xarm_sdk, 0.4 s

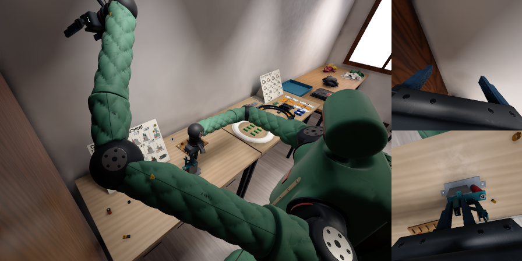R 626 -153 139, 0 0 -100, 34 94 0, 22. L 1009 75 789, 87 18 -47, 7 -97 -24, 110. Base. Camera 297 570 950, 33 -73 -60, -89 -46 6
right.set_servo_cartesian([626.2, -152.7, 138.9, -179.9, 0.0, 160.0])
right.set_gripper_position(167)
left.set_servo_cartesian([1008.6, 75.0, 789.5, -153.0, -58.5, -19.3])
left.set_gripper_position(850)
base.move(0.0, 0.0, 0.0)

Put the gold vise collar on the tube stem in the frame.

right.set_servo_cartesian([625.6, -153.3, 142.5, -179.9, 0.1, 160.0])
left.set_servo_cartesian([1008.8, 75.0, 789.3, -153.1, -58.5, -19.2])
base.move(0.0, 0.1, 0.0)
